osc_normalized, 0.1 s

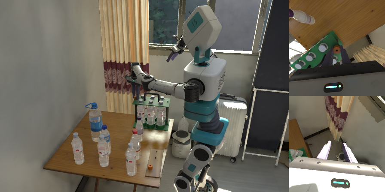R 460 -464 1108, 54 -19 -82, -33 -94 0, 50. L 565 -39 920, 0 0 -100, 98 -19 0, 27. Base. Camera -324 1529 1876, 41 -79 -46, -89 -46 -1

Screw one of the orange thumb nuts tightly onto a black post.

[0.000, 0.000, 0.000, 0.000, 0.000, 0.000, 0.22, -0.002, 0.006, 0.000, -0.009, -0.003, -0.333, 1.00, 0.000, 0.000, 0.000]
